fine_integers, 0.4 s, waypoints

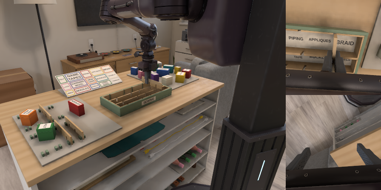R 393 -380 167, -1 0 -100, 0 100 0, 110. L 515 133 73, 0 0 -100, 42 -91 0, 5. Base. Camera -489 490 467, 87 -28 -41, -31 -95 0
39344,-37975,16721,-53,-31366,4,11000,51538,13341,7278,-30678,-6735,23,525,0,0,0

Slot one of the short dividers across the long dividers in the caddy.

39349,-37965,16719,-48,-31374,17,11000,51378,13343,6813,-30726,-6604,168,12,-10,4,-1
